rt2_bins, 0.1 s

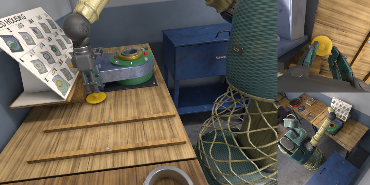R 809 -16 923, 0 0 -100, 9 100 0, 42. Base. Camera 686 601 1266, -8 -83 -55, -98 16 -9

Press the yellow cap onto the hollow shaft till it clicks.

0 128 128 128 128 128 128 160 128 128 128
